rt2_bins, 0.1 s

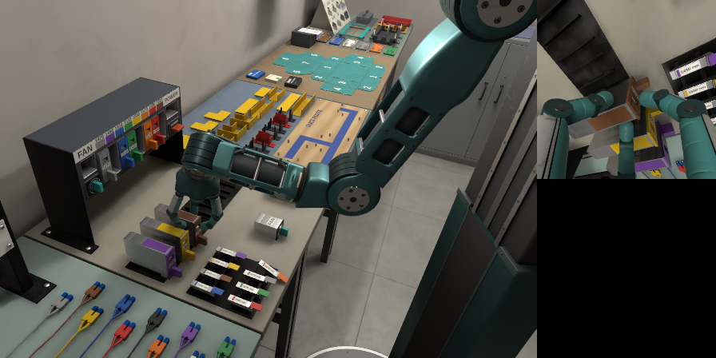R 490 -143 73, 13 -6 -99, -8 99 -7, 36, tips 0 -27 152, 23 13 153, -23 13 152. Base. Camera 395 551 684, -8 -81 -58, -100 4 7

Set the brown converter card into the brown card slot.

0 128 128 128 128 128 128 199 128 130 128 125 127 128 130 127 128 128 128 128
